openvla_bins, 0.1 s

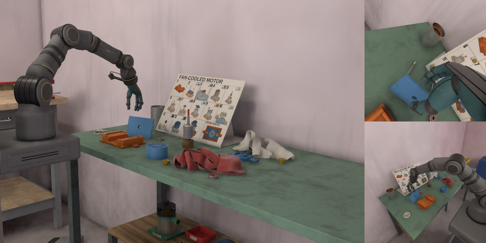R -221 -61 1970, -13 99 -1, 57 8 81, 40, tips 13 13 104, 20 65 105, 5 66 105. Base. Camera 463, 1 -98 -20

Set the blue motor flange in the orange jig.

137 133 131 124 123 131 126 128 128 128 128 128 128 128 128 128 128 128 128
